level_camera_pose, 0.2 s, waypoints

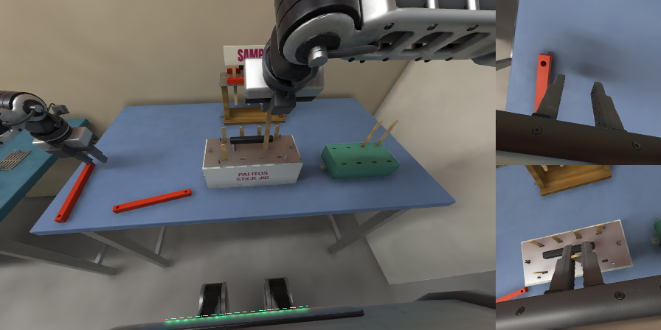R 46 185 319, -4 78 63, 100 0 7, 11. L -488 393 354, -2 99 17, 99 0 13, 36. Base. Head -4 50. Camera 444, 0 76 64, 100 0 0
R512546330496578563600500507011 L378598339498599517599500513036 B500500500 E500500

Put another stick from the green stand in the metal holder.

R500548329495578563600500507000
